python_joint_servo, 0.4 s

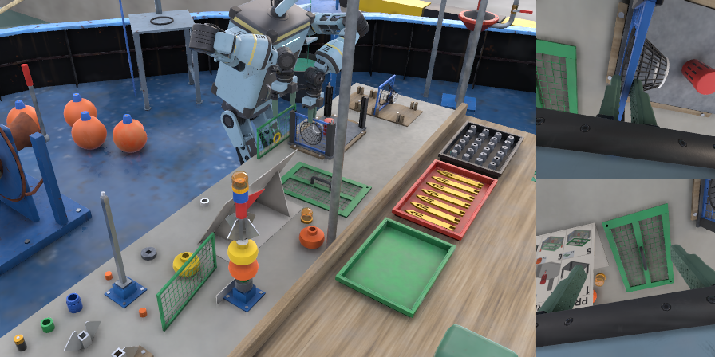R joints 5 122 19 131 -64 72 -134, 339 -333 349, 0 0 -100, 0 100 0, 110. L joints 125 -6 -119 107 99 -56 106, 314 -67 172, 0 -1 -100, 0 100 -1, 14. Torso joints 466. Base. Camera 1366 -1866 1300, -48 66 -58, 81 58 0
right.servo_j([0.082, 2.134, 0.334, 2.283, -1.115, 1.257, -2.338])
right.gripper.move(0.110)
left.servo_j([2.185, -0.107, -2.072, 1.874, 1.719, -0.983, 1.858])
left.gripper.move(0.014)
torso.move(0.466)
base.move(0.000, 0.000, 0.000)

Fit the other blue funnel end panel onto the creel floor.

left.servo_j([2.194, -0.101, -2.061, 1.880, 1.729, -0.992, 1.855])
left.gripper.move(0.024)
